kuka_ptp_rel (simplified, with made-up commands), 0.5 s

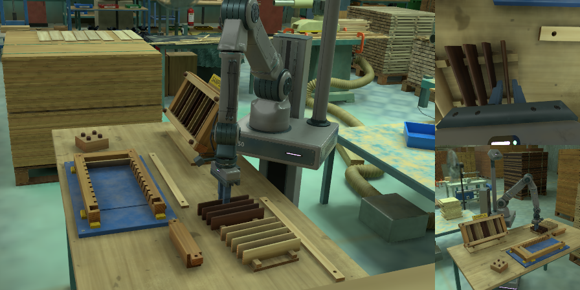R joints 7 41 6 129 -21 11 58, 437 -6 45, 0 1 -100, -63 -78 -1, 20. Torso joints 613. Base. Camera 1730 534 754, -86 -38 -35, -42 91 4

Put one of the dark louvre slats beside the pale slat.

PTP_REL {A1 0.05, A2 -0.30, A3 0.12, A4 0.10, A5 0.07, A6 0.20, A7 -0.02}
GRIP(0.0)
